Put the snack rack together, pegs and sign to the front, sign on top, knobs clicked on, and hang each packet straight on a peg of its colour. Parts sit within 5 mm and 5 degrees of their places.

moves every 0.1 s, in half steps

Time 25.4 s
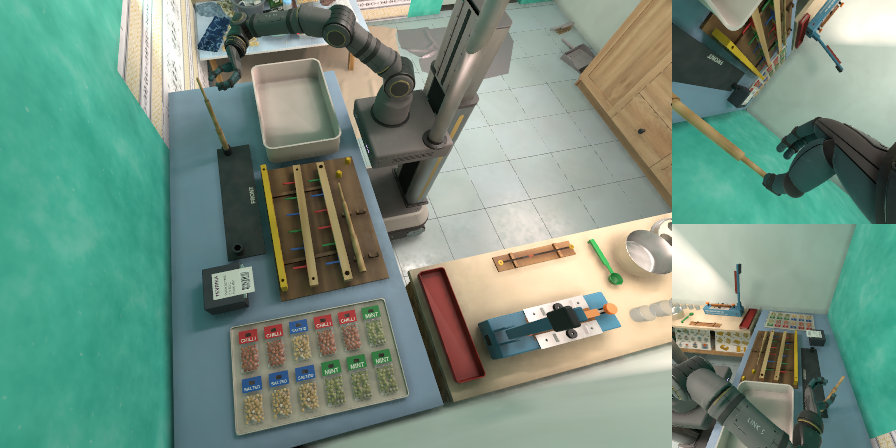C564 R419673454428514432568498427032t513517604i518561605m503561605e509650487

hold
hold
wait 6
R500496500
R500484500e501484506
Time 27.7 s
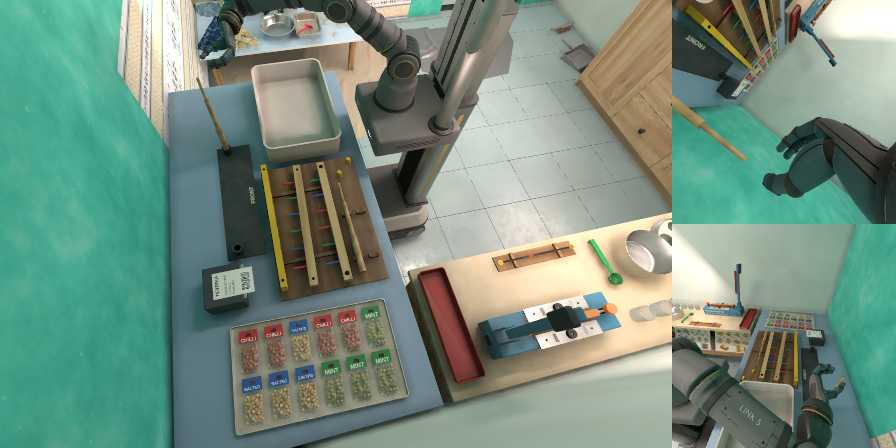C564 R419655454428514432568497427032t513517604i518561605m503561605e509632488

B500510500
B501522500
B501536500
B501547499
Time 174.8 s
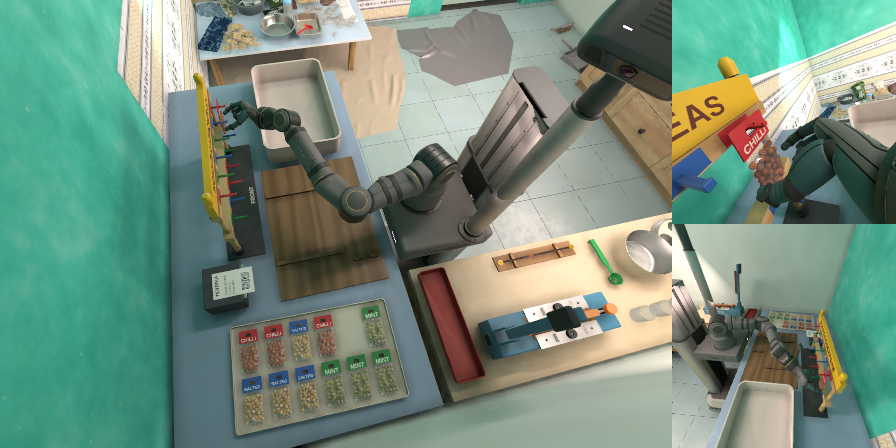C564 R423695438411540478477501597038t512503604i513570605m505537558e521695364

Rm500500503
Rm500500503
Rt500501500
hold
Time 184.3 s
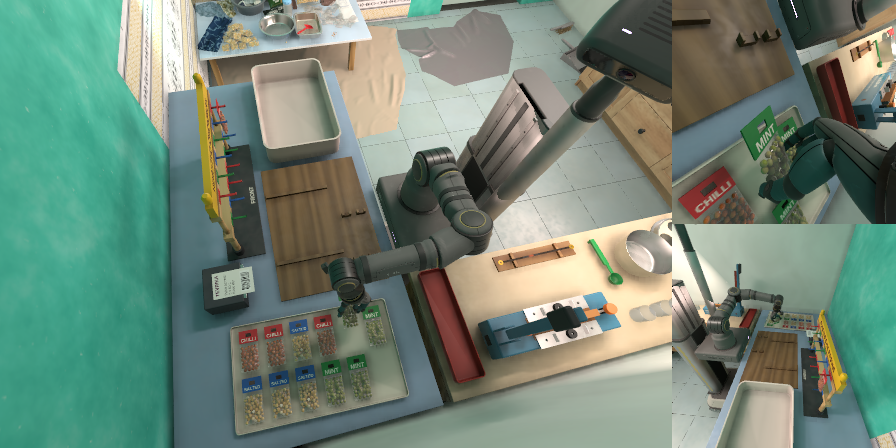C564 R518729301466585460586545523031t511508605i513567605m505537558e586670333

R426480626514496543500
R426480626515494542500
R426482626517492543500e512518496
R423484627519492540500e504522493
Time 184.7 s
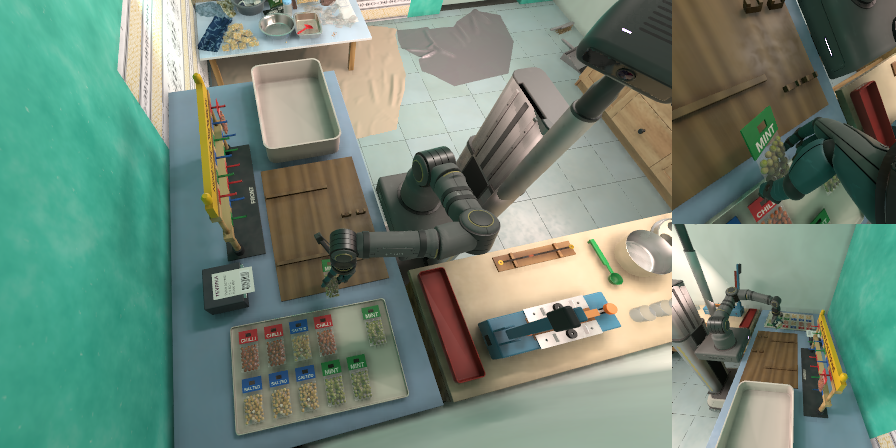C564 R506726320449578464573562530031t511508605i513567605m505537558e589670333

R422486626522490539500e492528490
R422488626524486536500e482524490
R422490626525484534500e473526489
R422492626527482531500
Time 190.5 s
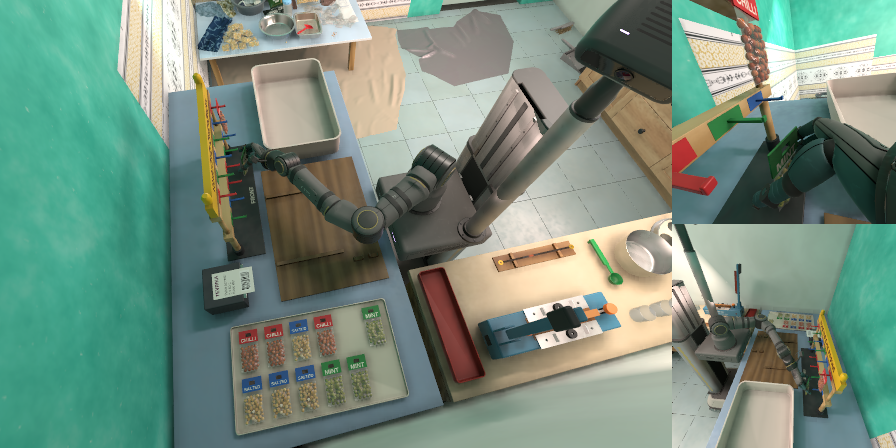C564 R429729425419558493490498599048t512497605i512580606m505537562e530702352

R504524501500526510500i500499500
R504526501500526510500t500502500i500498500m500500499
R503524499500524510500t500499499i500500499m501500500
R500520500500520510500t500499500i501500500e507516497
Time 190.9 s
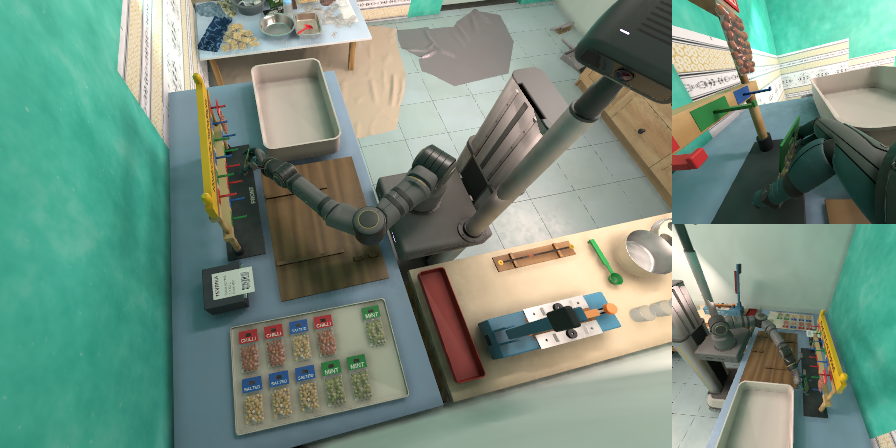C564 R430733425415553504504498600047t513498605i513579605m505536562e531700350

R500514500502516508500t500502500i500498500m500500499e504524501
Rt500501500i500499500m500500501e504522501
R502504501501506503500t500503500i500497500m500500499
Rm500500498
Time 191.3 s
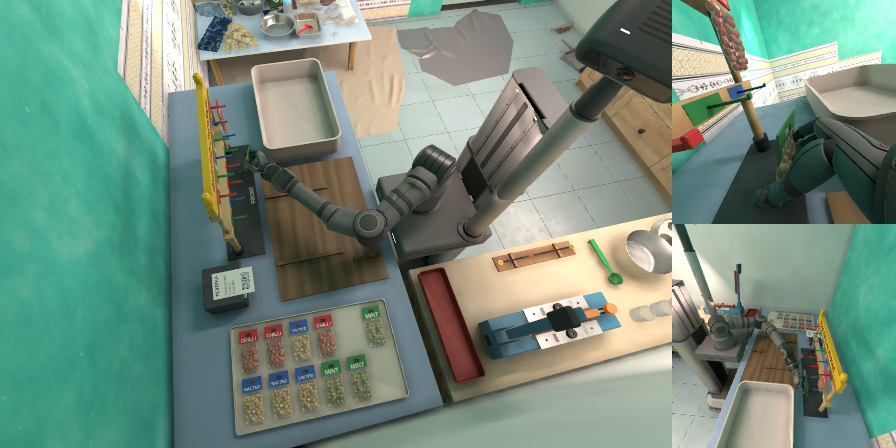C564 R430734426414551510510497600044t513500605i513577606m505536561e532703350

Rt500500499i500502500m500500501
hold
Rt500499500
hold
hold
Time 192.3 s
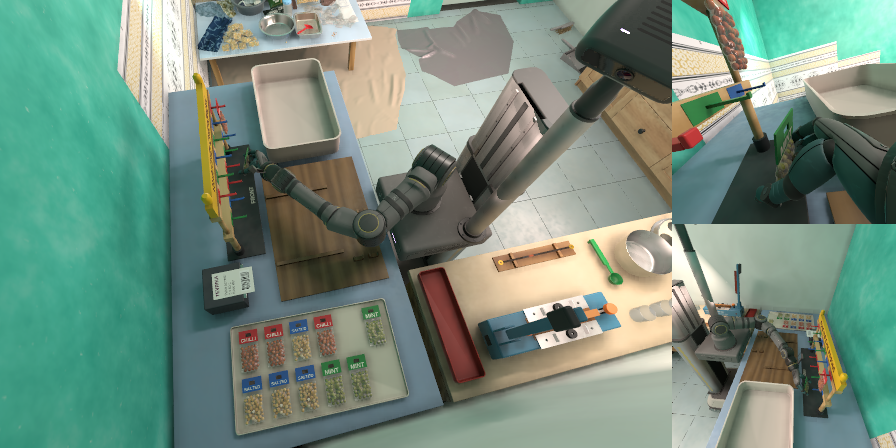C564 R429734426414551510510498599040t513503605i513575606m505536563e532704351

R491504503t500499500i500501500m499500500
Rt500502500i500497500m500500499
R496502502t500500499i500499500m500500501
Rt500502500i500497500m501500500
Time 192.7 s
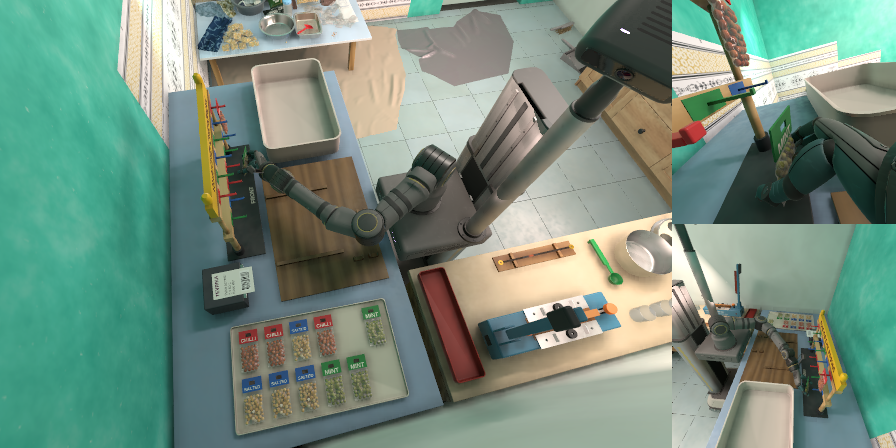C564 R428735426414551510510497599038t513505605i513574606m505536562e531705351

Rt500499500i500501500m500500501
hold
Rt500504500i500496500
Ri500496500
Ri500496500
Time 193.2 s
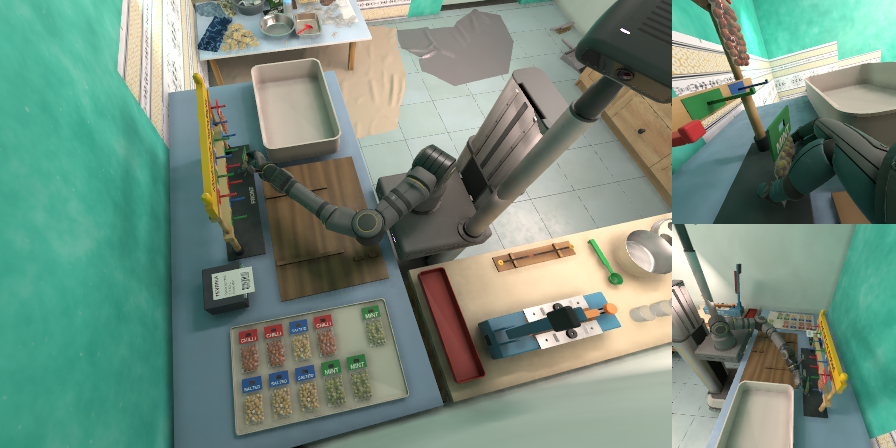C564 R428735426414551510510498599034t513507605i513571606m505536562e531705352

Rt500504500i500496500
Rt500504500i500496500
Rt500504500i500495500
Rt500504500i500495500
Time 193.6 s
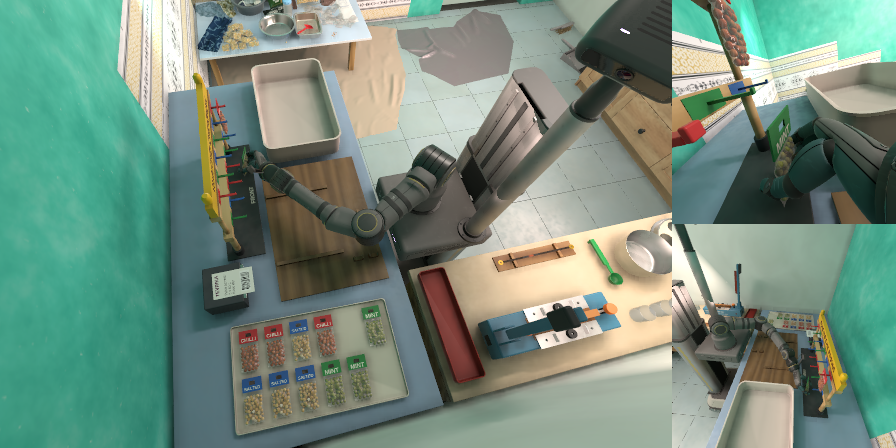C564 R428735426414551510510498599026t513512604i513565606m505536562e531705352

Rt500504500i500495500
Rt500504500i500494500
Rt500499500i500497500
Rt500503500i500496499m500500499
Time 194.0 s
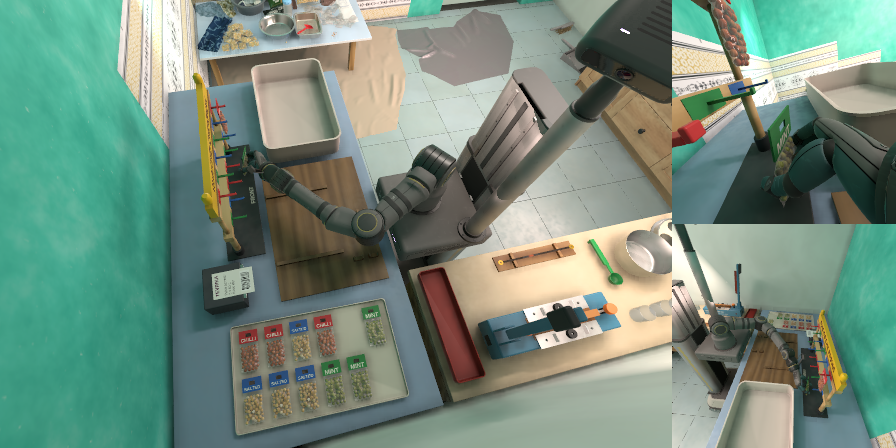C564 R428735426414551510510498599023t513513605i513562606m505536562e531705352

Ri500497499m500500498
Rt500505499i500497499m500500497
hold
hold
R500494500
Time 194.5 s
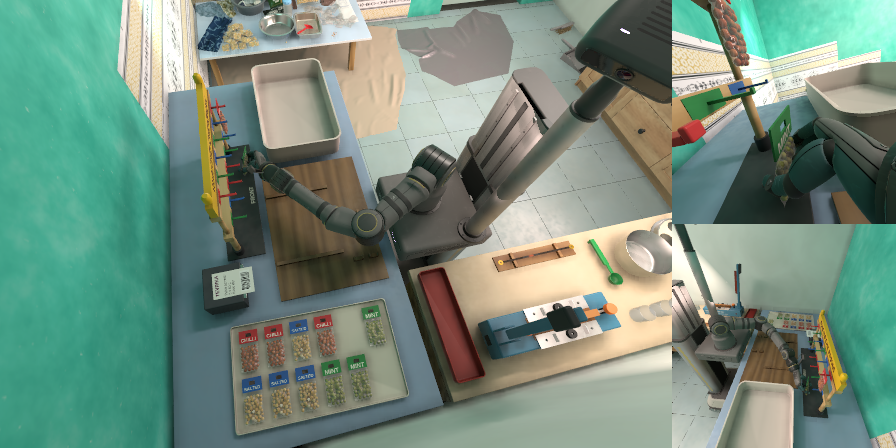C564 R428735426414551510510498599020t513515604i513560605m505536559e531705352

R500486500498498499500
R503478499501492496500
R506474499501486488500
R510474500501480484500
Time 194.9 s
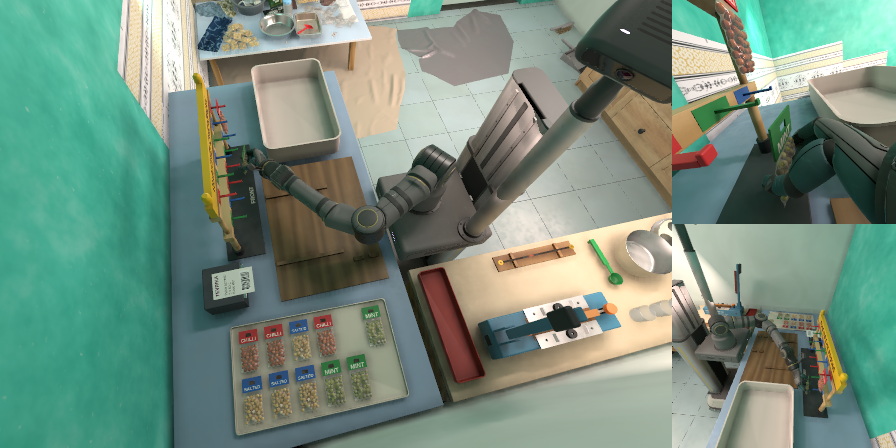C564 R429732426416553506505497600020t513516604i513560605m505536559e531700351

R511472498501478481500
R511474498502476479500
R509474497502474479500
R509474497503474481500
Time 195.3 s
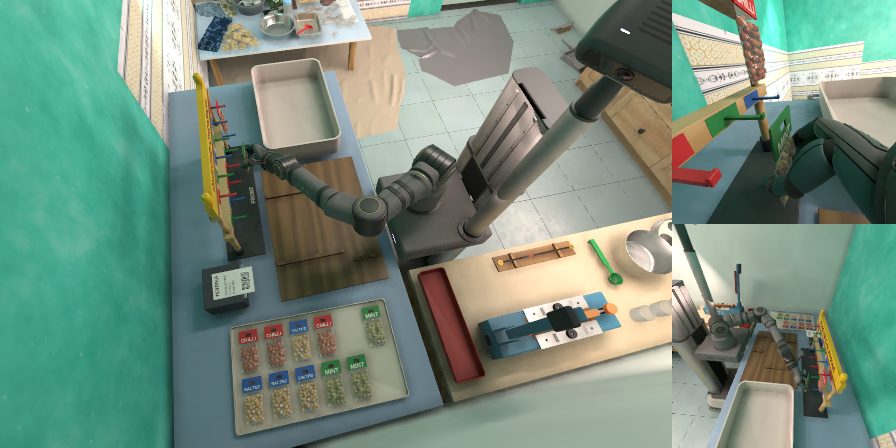C564 R430728425422562496492497600020t513516604i513560605m505536559e530687351

R509474497502476482500
R507480497503480485500
R506486499501486488500
hold
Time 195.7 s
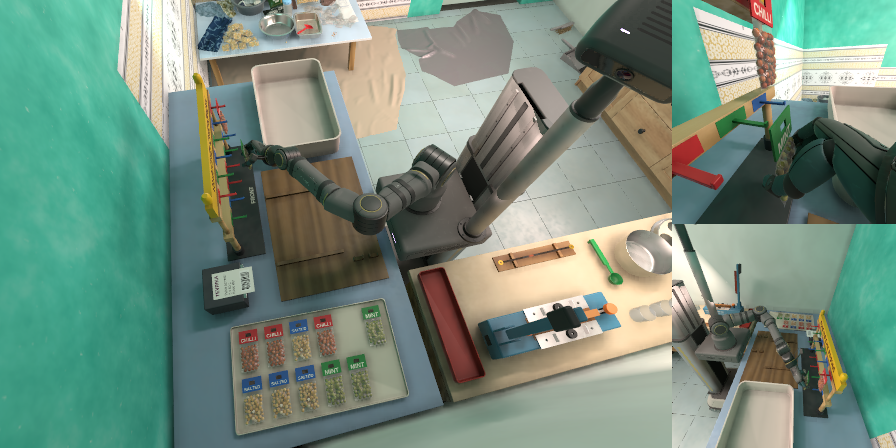C564 R432725424428568489481496598020t513516604i513560605m505536559e530685352

hold
R500498500
hold
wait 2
R497500501
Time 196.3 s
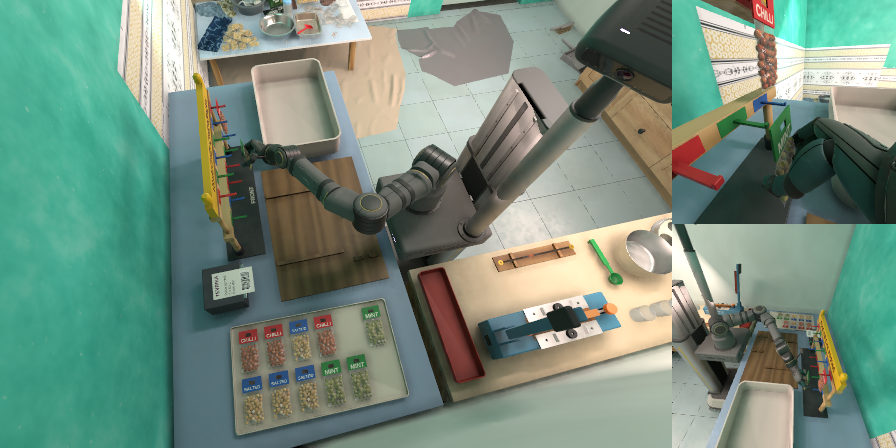C564 R432725424428569488480497598020t513516604i513560605m505536559e530685352

R492500497
R485500497501500503500
R477502494
R471502493501500498500
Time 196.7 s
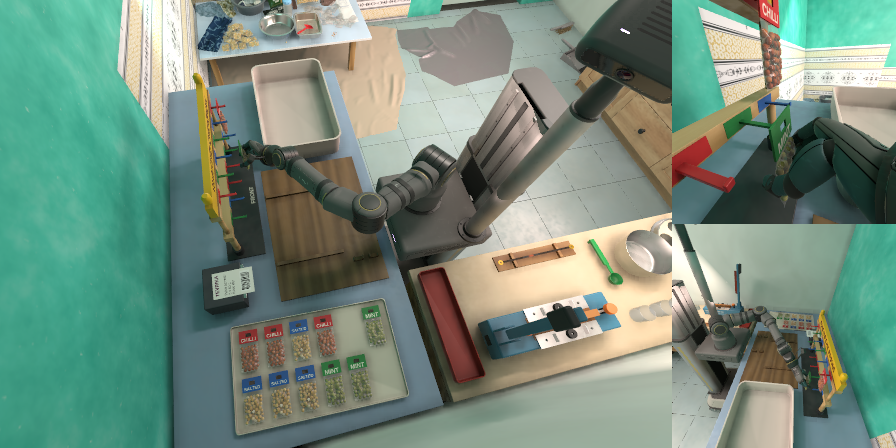C564 R429725423428568488480496598020t513516604i513560605m505536559e529685353

R467502492502500494500
R470502491502500489500e488492518
R476502496503500488500e489496517
R485502497503500488500
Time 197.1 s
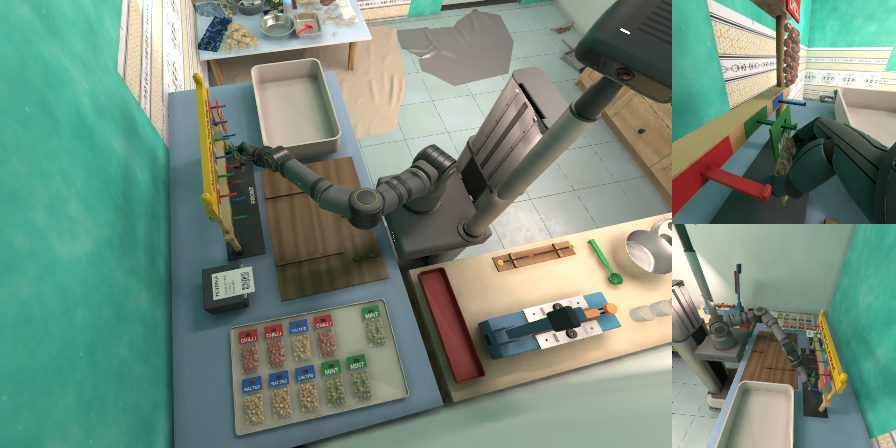C564 R425726422432572489480496598020t513516604i513560605m505536559e527685355

R490502500502500489500
hold
R497500501
hold
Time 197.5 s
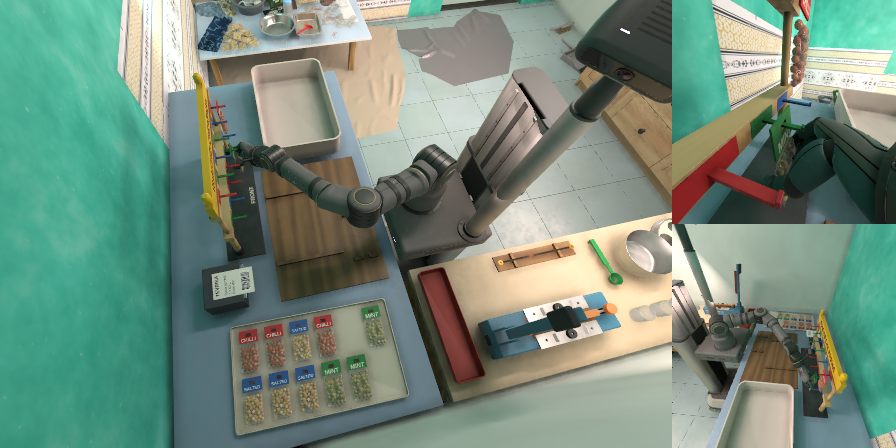C564 R424726422434575490480496598020t513516604i513560605m505536559e526685357

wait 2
Rt500501500i500499500m500500499
Rt499500500i500499500m500499500
Rt500499500i500501500m500500501
Rt500498500i500502500m500500501
Rt500498500i500503500
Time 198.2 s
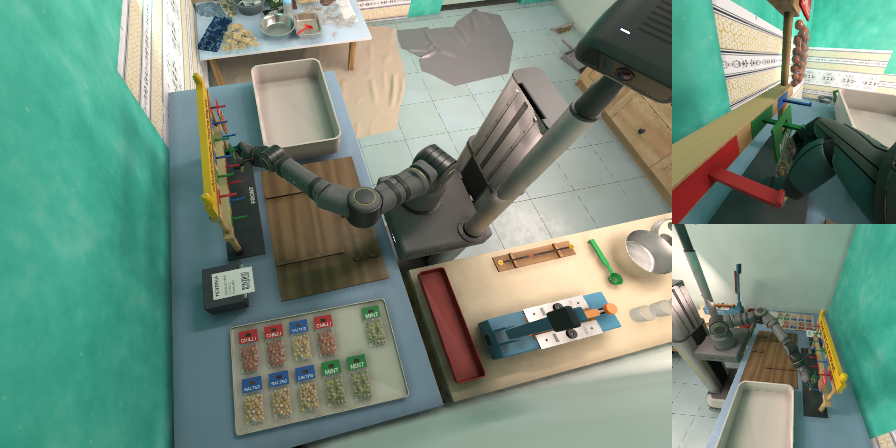C564 R424726422434575490480496598023t512514604i513562605m505536560e526685357

Rt500497500i500503500
Rt500492500i500509500m500500501
Rt501492500i500510500m500500502
Ri500508500
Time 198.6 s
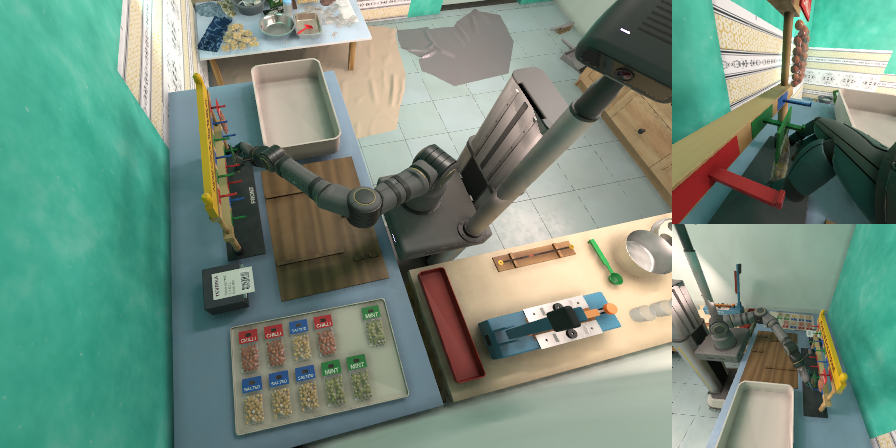C564 R424726422434575490480496598035t513506604i513572605m505536561e526685357

hold
Ri500502500
Rm500500501
hold
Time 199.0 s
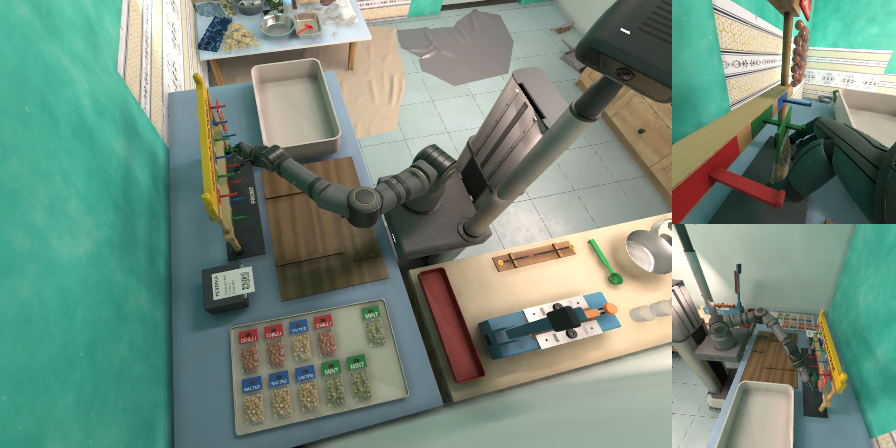C564 R424726422434575490480496598038t513505604i513574605m505536562e526685357

hold
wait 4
R506494502
R513486502
R525472502
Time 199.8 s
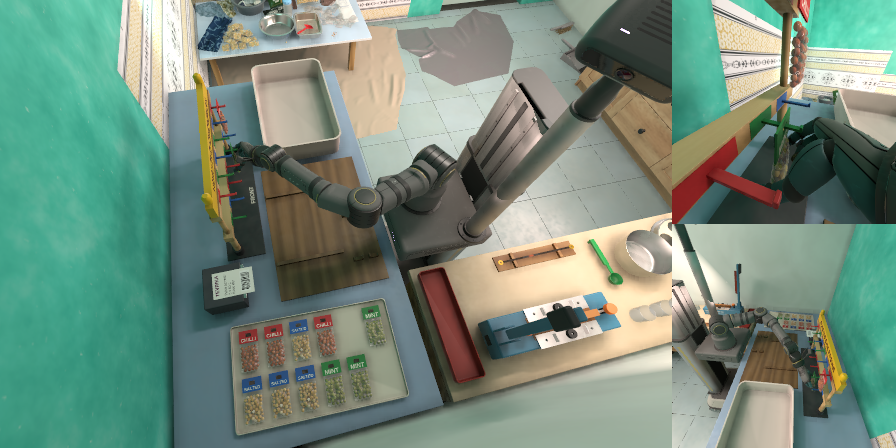C564 R425726422434575490480496598038t513505604i513574605m505536562e526685356

R539460500501502498500i500499500
R553456485503502492500
R562458465503504485500
R573468436504506476500
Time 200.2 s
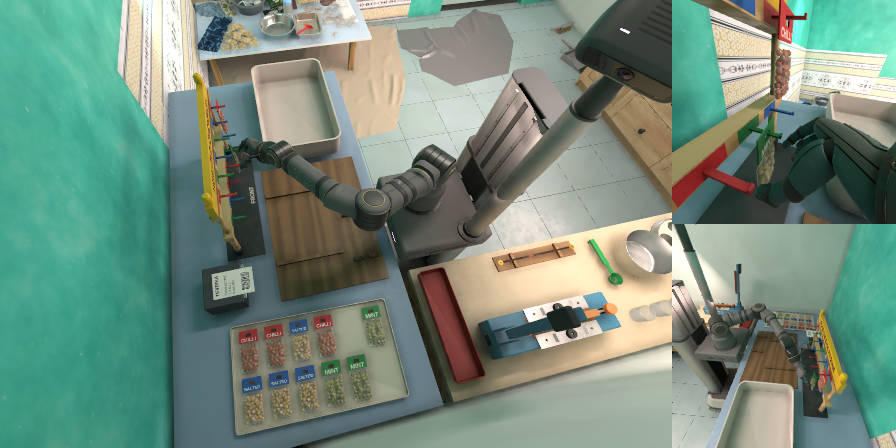C564 R432719420436577491481495598038t513505604i513574605m505536562e531680351

R581478413505510467500
R588484395506512463500
R590486389508514460500
R591486388508514460500e568528450
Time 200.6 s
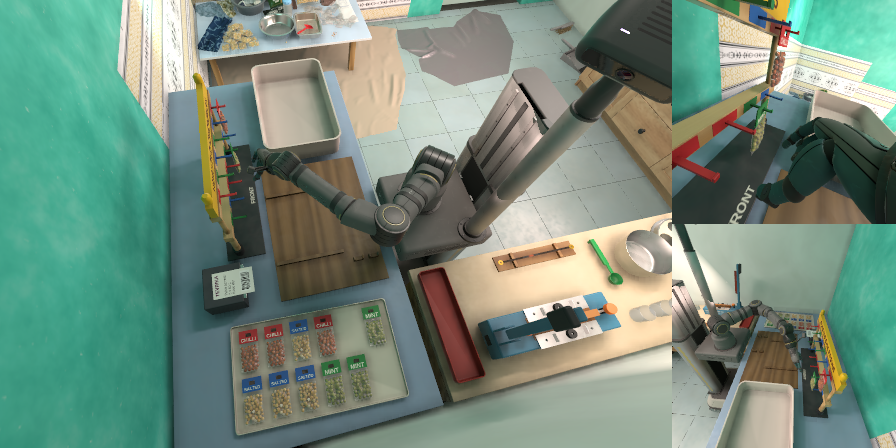C564 R446717405451587496485496599038t513505604i513574605m505536562e543682341

R592488386508514457500
R590490385506514458500
R590490385506512458500
R589492384508510460500
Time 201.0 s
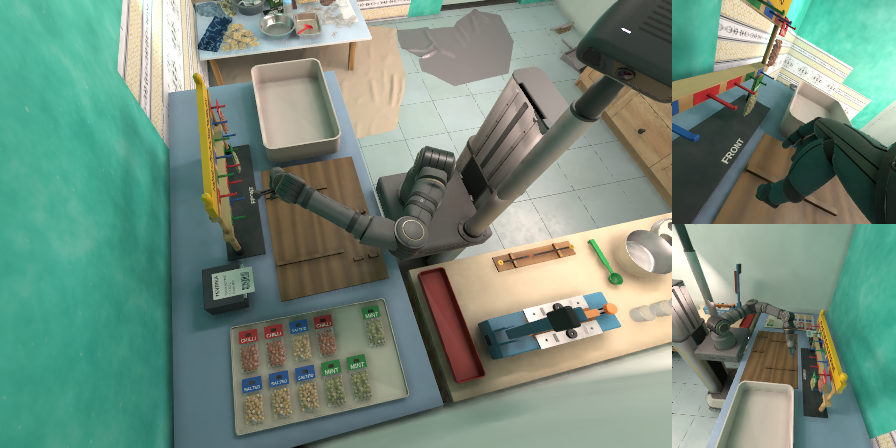C564 R461715387471596503491494599038t513505604i513574605m505536562e553685335

R587492383507506461500
R584496380506502463500e553502483
R581500381505496467500e552502484
R579504380504490469500e553506485
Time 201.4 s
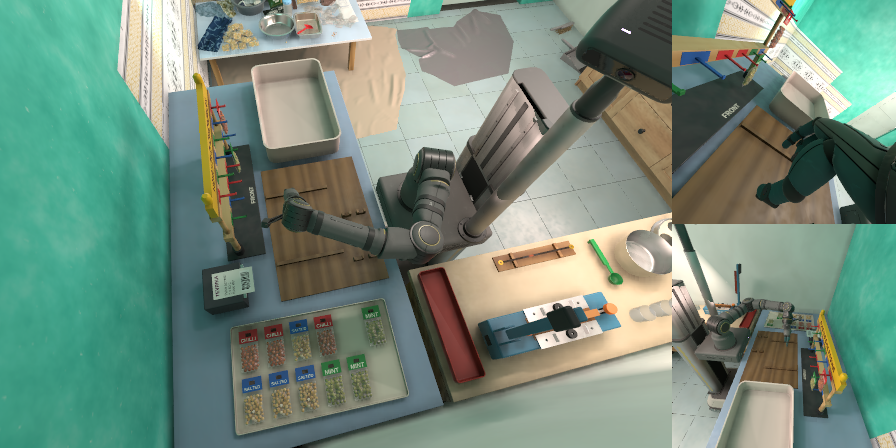C564 R476714369491599507491492599038t513505604i513574605m505536562e562685332

R576506378505484472500
R573508375504476476500
R568512375505470479500
R567516374502464482500
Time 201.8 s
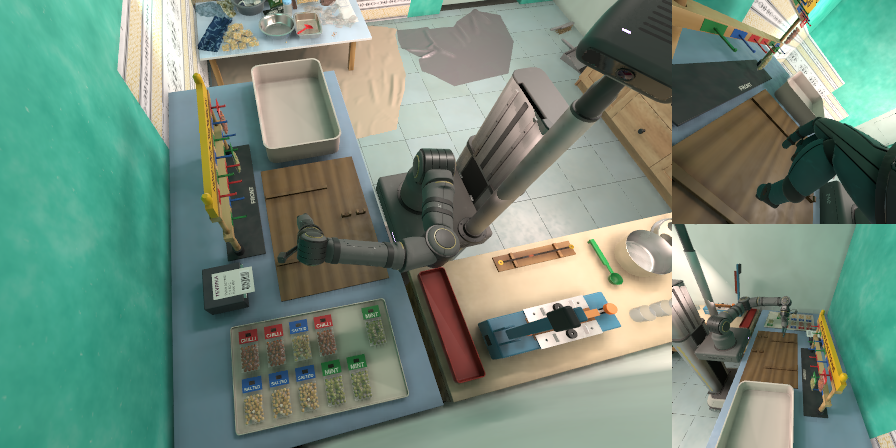C564 R489716349503599510479491597038t513505604i513574605m505536562e572685330

R562518373500460486500
R560522372498454489500e562506498
R557524370498448492500
R556528368496442495500
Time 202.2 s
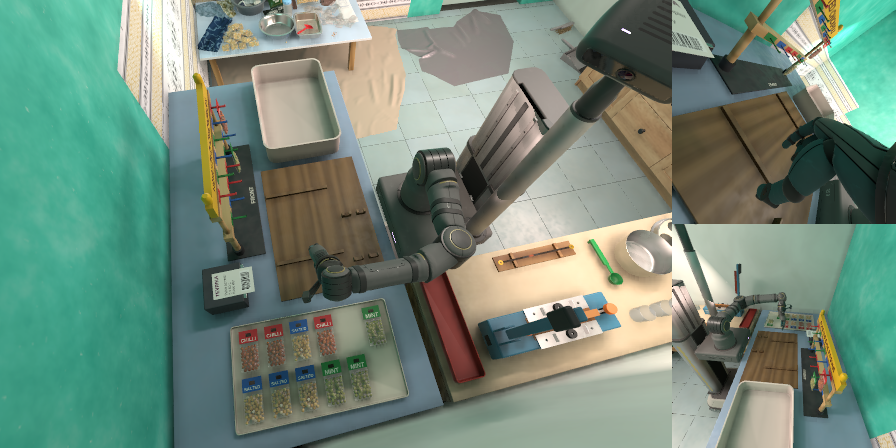C564 R499719328507599512456492589038t513505604i513574605m505536562e582686329

R552528366494438498500
R552530366493434500500
R549532367493432500500
R549532364490430500500e542510506
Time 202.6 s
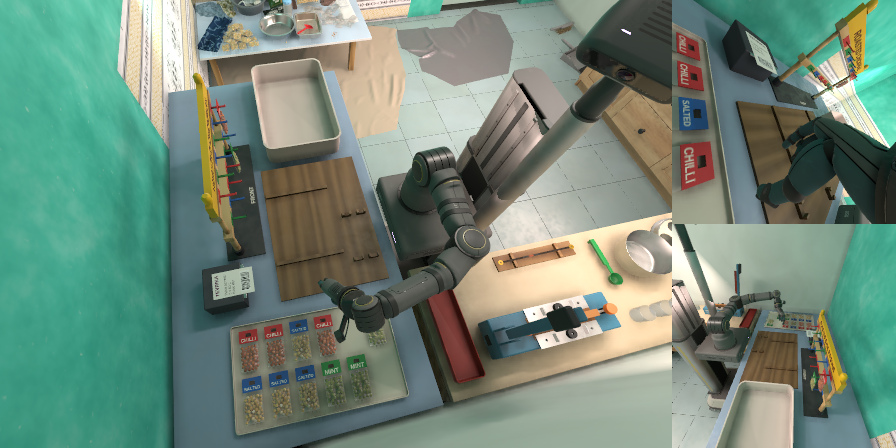C564 R507724306504599512427495568038t513505604i513574605m505536562e591686330

R548534366490430500500e536510508
R548532366490430500500e529510507
R548532366490430500500e520510506
R548532366490430500500
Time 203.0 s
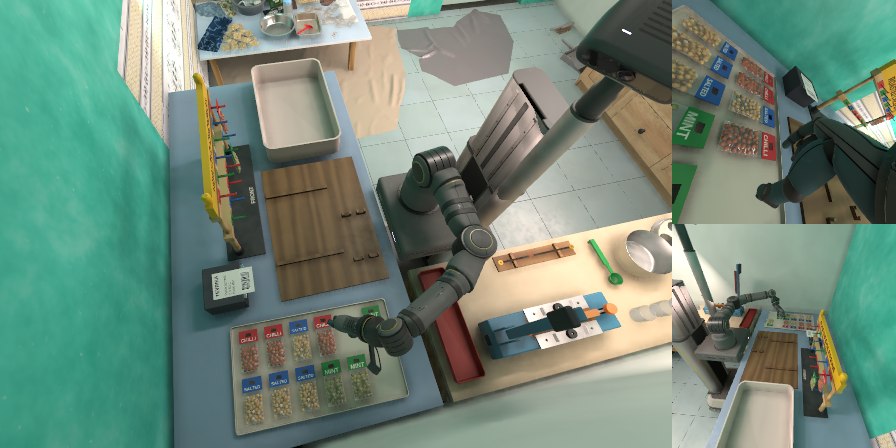C564 R515729284500600508406497535038t513505604i513574605m505536562e595688331

R548532366490430500500
R546530369492432502500
R543530379492436502500
R533524402492448502500
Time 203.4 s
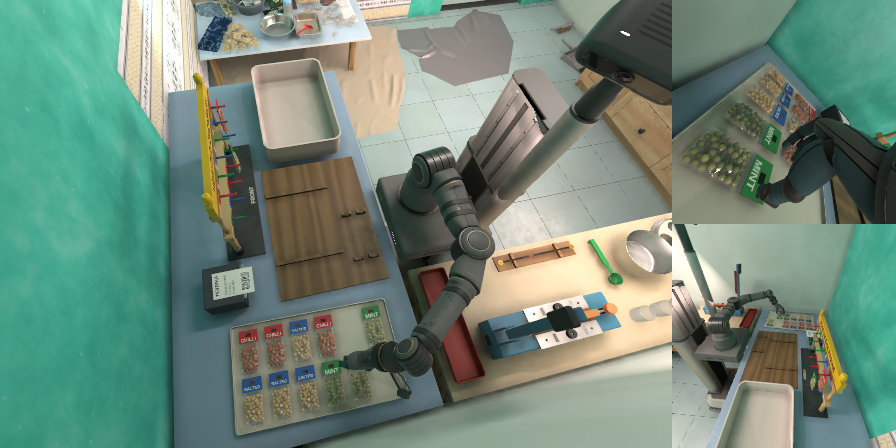C564 R523735263497600503400497498038t513505604i513574605m505536562e594689331

R523518431493462500500
R513510460496478499500
hold
R499500494498496499500
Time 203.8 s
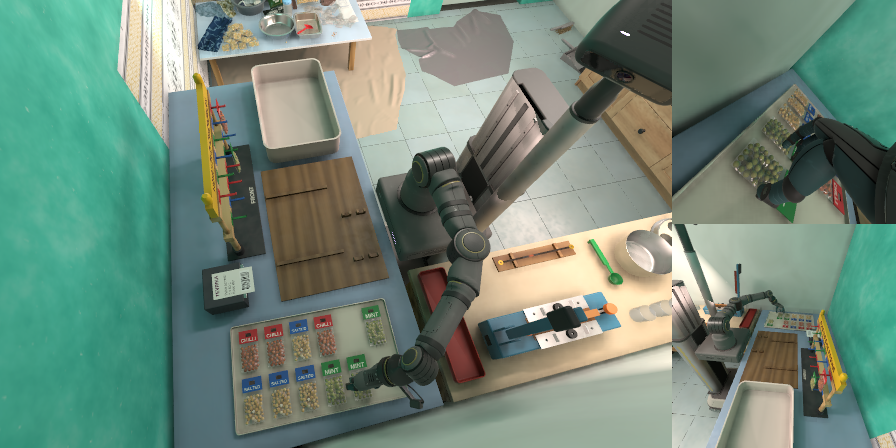C564 R527737254497600500402497481038t513505604i513574605m505536562e592690330

hold
R497498501
hold
hold
R501510503
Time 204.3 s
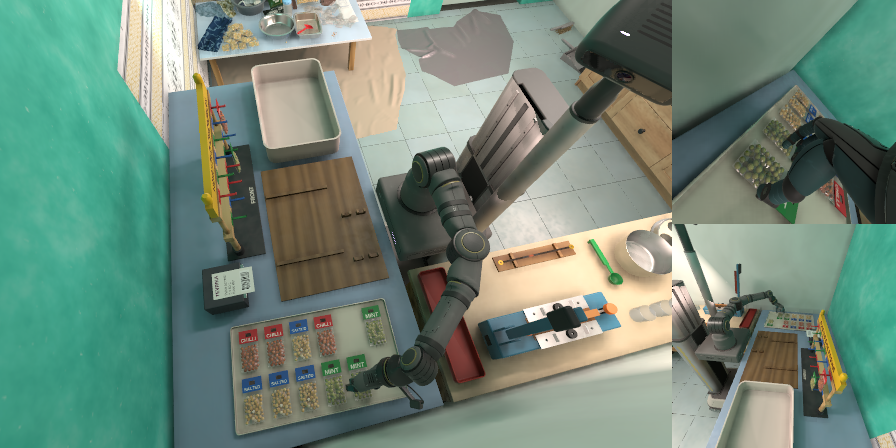C564 R527737253497600500402497481038t513505604i513574605m505536562e591690330

R502520501500498500500
R502530501
R500534500
R499530502
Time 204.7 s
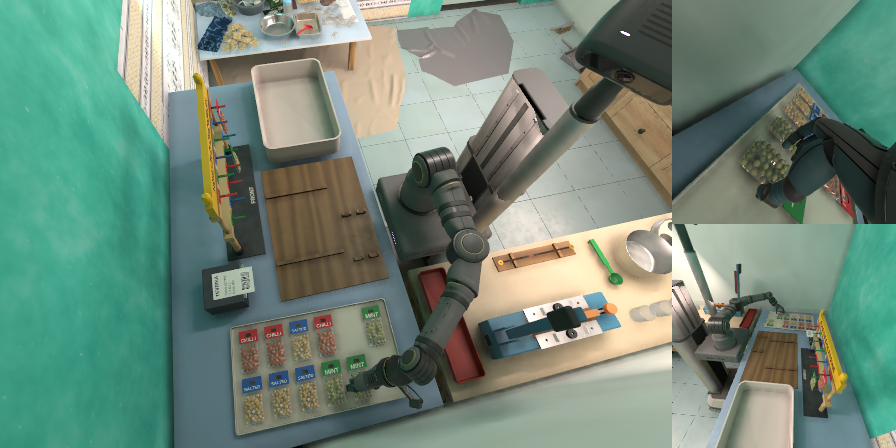C564 R527741253497600500402497480038t513505604i513574605m505536562e592692330

R499522502
R499512502
hold
Rt500501501
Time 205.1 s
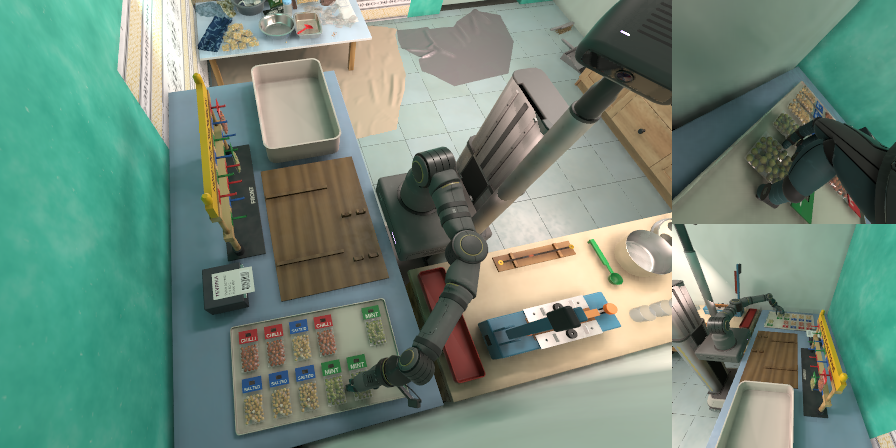C564 R527744253497600500402497480038t513505604i513574605m505536562e592693330

Rt500506501i500494500
hold
Rt500505500i500494500
Ri500495500
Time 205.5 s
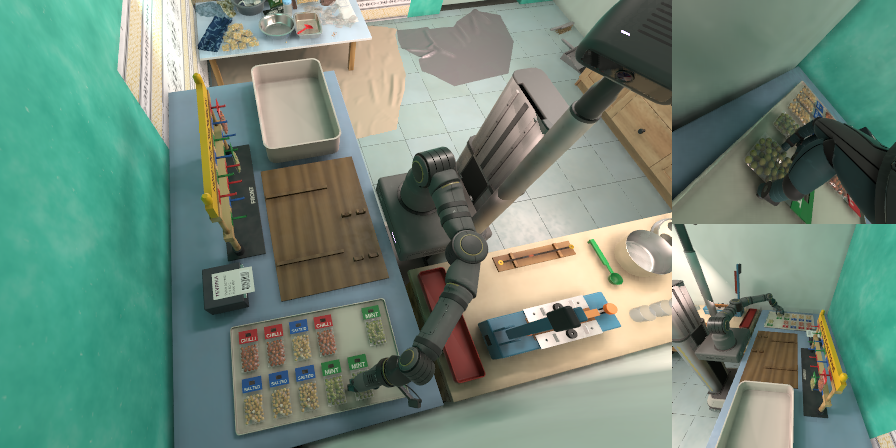C564 R527744253498600500402498480033t513506604i513567605m505536562e592693330

Ri500495500
Rt500502500i500498500
Rt500503500i500498500m500500498
Rt500505500i501497500
Rm500500498
Rm500500498
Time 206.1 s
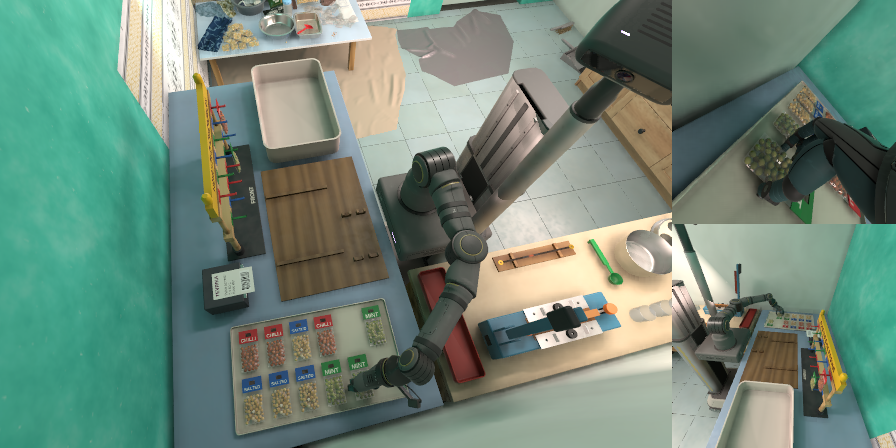C564 R527744253498600500402498480032t513506604i513566605m505536560e592693330

Ri500497500
Rm500500498
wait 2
R497486501
R495468504498502499500
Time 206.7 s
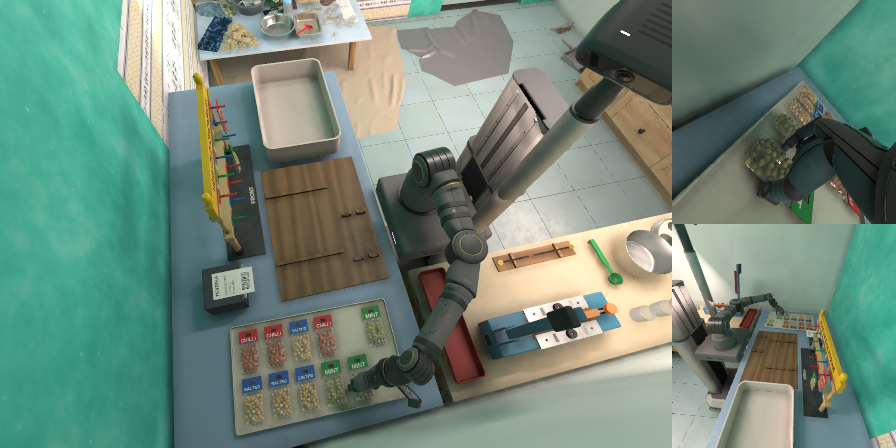C564 R527743253498600500402498480032t513507604i513566605m505536558e592693330

R484452516492512494500
R472446534484522484500
R456454555476536474500
R444464568472546466500
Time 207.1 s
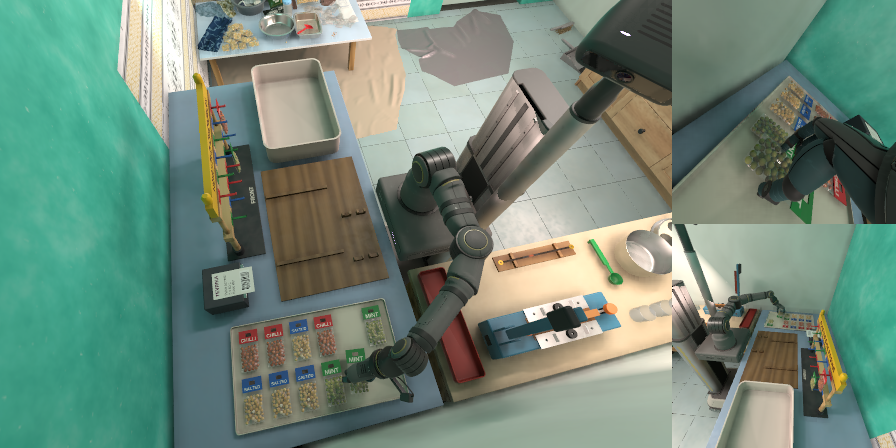C564 R523735258506599491400505492032t513507604i513566606m505536558e593687331

R438472577470554463500e489458502
R436474580468556461500
R435476582467556460500
R435476582465556462500
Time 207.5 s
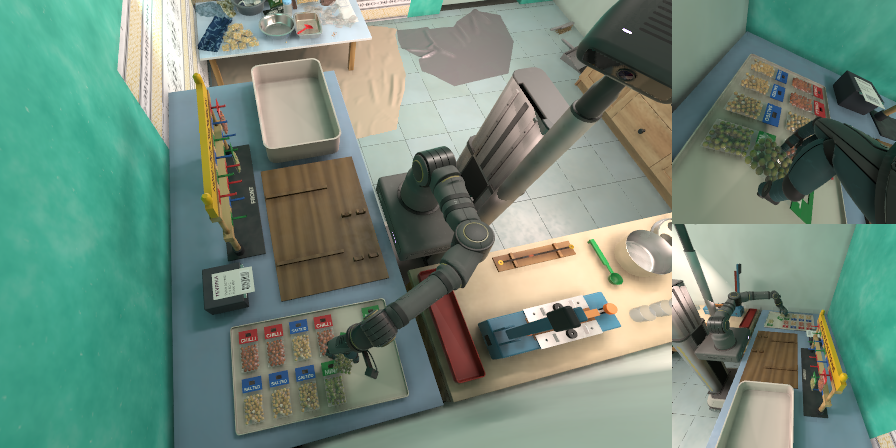C564 R513731270521593469406528520032t513507604i513566606m505536558e590680331

R438478581465556462500
R438478581465556462500
R439478579467556460500
R439478579465556459500
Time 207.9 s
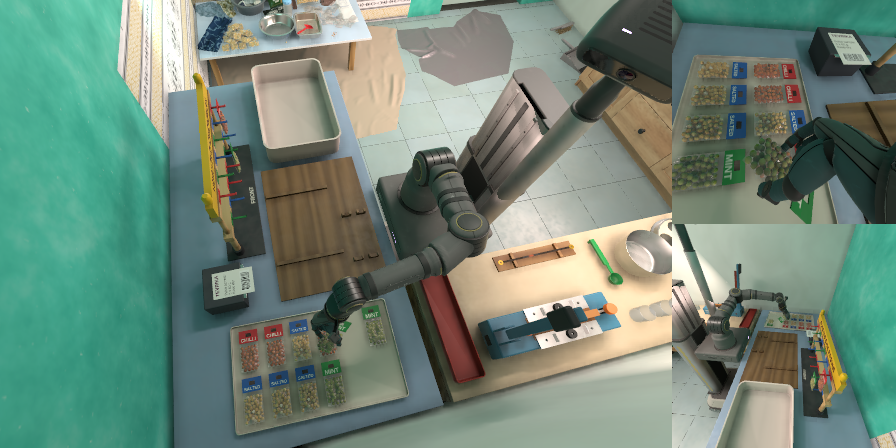C564 R503727282526579445424552539032t513507604i513566606m505536558e585672332

R439478579467556460500
R440480580467554460500
R442482579467554460500e443468517
R444482578464554461500e442472518
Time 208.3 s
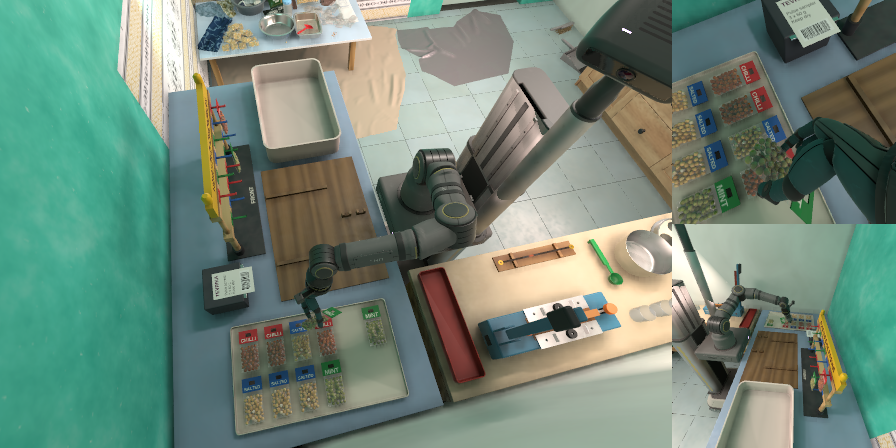C564 R493724293521561424452575546032t513507604i513566606m505536558e575665335

R447486578464554461500
R448488576462552460500
R451490576463552458500
R452492574463550458500
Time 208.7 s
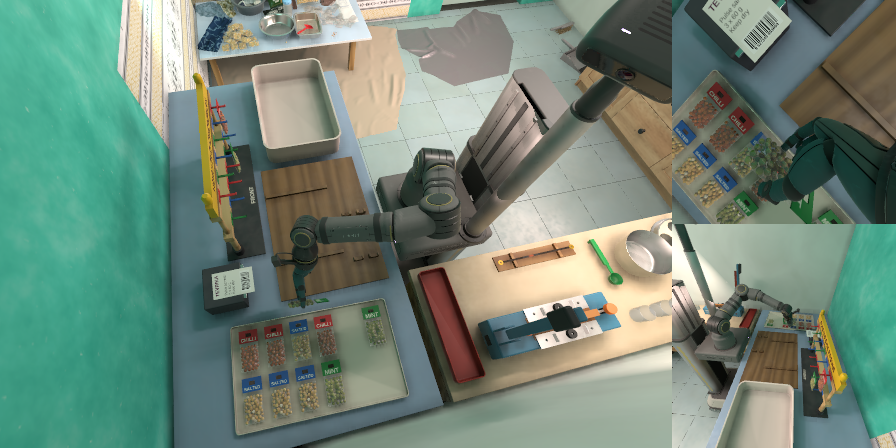C564 R485721305508540409484591539032t513507604i513566606m505536558e566660338

R455494573463550458500
R457498575460550459500
R459500571460550459500
R462504571459548457500
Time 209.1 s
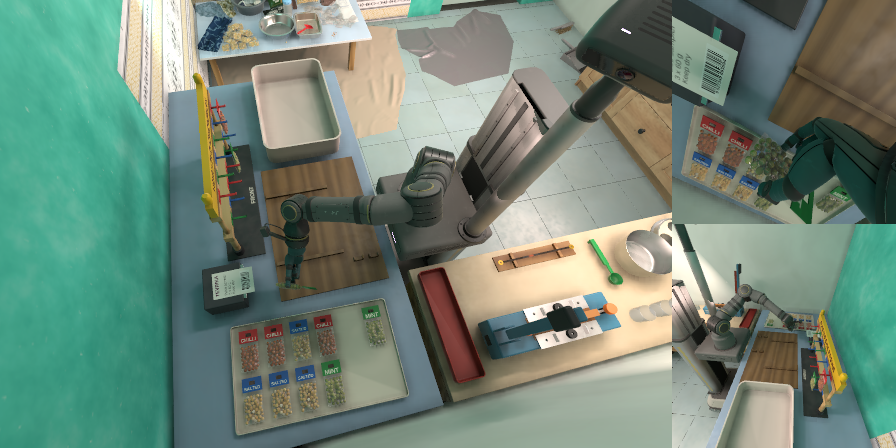C564 R477720316488520403515597518032t513507604i513566606m505536558e555658344

R463504569459546457500e440500534
R464506570459546457500e441506533
R466508568456546458500
R467510567456546458500
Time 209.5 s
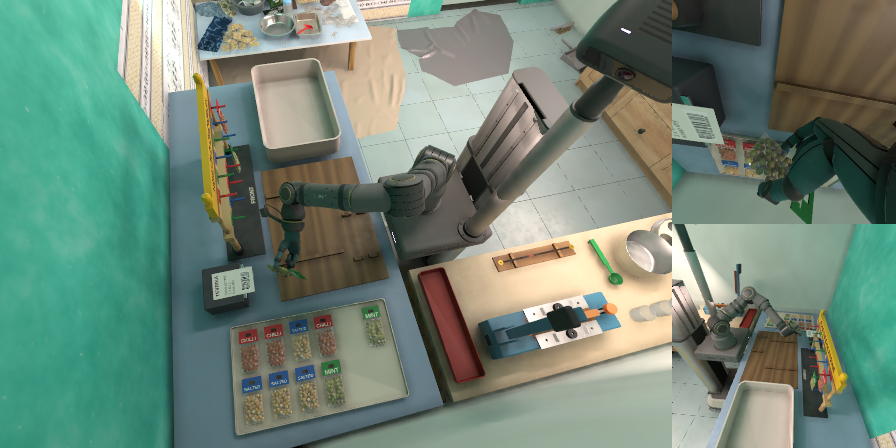C564 R471721327466503406539592489032t513507604i513566606m505536558e546658349

R469512566456546458500
R471510565456546458500
R471510565456546458500
R469510564456546458500
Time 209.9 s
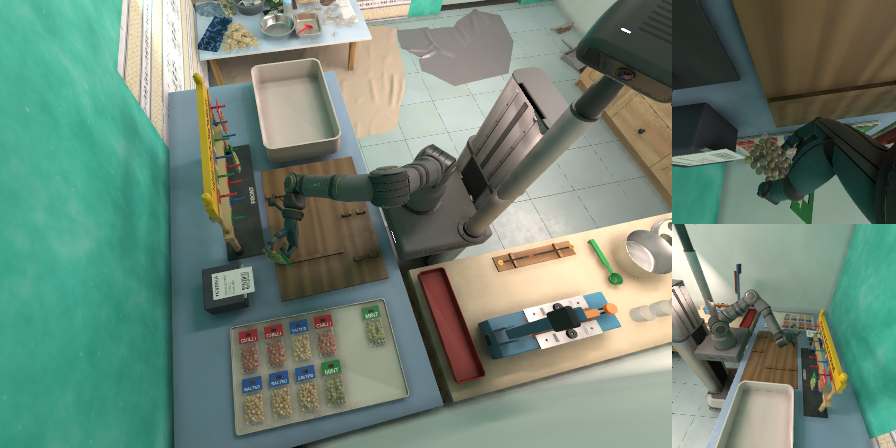C564 R465722337442492419551574456032t513507604i513566606m505536558e538659356

R469510564456546458500
R469510564456546458500
R467508562456546458500
R467508562456546458500
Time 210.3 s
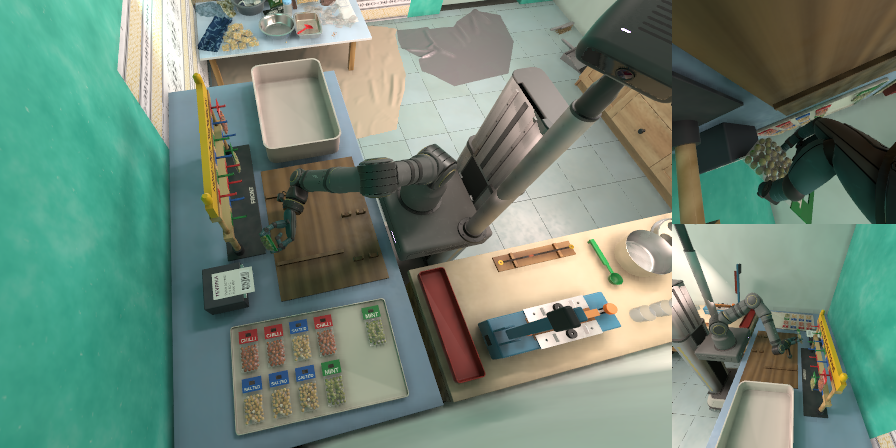C564 R459724348421491439551547428032t513507604i513566606m505536558e532659362

R467508562456546458500
R467506562456546458500
R468506561457546461500
R469504556460542463500
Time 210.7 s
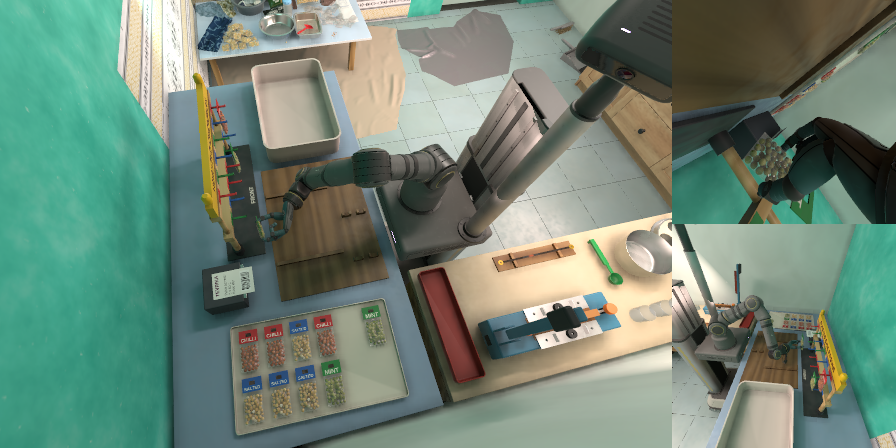C564 R453725358407499462537517409032t513507604i513566606m505536558e528659369

R477504545467534470500
R483502532477524477500
R489500519487514487500
hold
